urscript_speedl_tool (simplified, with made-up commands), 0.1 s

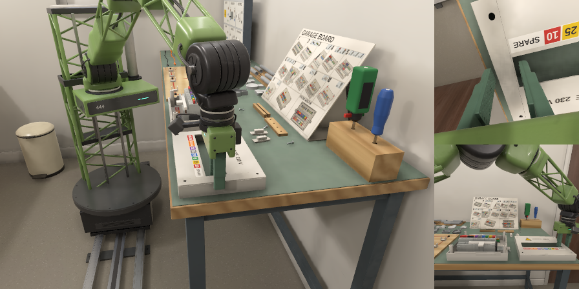R 0 353 531, 0 100 0, -18 0 98, 36. Base. Camera 377, 0 45 90, 100 0 0

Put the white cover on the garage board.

speedl(in_tool([0.000, -0.001, 0.040, 0.00, 0.00, 0.00]), a=5)
rq_move(167)
set_base([0.000, 0.000, 0.00])
